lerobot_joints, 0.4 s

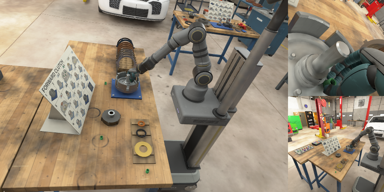R joints 8 19 -5 126 -84 21 114, 455 -147 922, 1 -2 -100, 65 -76 2, 8, tips 13 29 104, 19 49 104, 5 49 105. Torso joints 588. Base. Camera 590 887 1660, -18 -75 -63, -98 9 17
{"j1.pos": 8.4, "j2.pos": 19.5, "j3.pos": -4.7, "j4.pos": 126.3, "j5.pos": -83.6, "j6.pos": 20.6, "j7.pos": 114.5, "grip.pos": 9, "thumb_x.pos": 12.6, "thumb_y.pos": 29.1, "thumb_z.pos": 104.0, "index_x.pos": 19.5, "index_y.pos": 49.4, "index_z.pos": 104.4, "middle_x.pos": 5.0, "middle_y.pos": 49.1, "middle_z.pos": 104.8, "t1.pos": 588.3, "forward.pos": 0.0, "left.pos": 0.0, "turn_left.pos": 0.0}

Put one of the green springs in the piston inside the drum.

{"j1.pos": 8.4, "j2.pos": 19.4, "j3.pos": -4.7, "j4.pos": 126.3, "j5.pos": -83.6, "j6.pos": 20.6, "j7.pos": 114.5, "grip.pos": 15, "thumb_x.pos": 12.5, "thumb_y.pos": 26.2, "thumb_z.pos": 104.2, "index_x.pos": 19.7, "index_y.pos": 52.3, "index_z.pos": 104.8, "middle_x.pos": 5.0, "middle_y.pos": 52.0, "middle_z.pos": 105.0, "t1.pos": 588.3, "forward.pos": 0.0, "left.pos": -0.2, "turn_left.pos": 0.0}
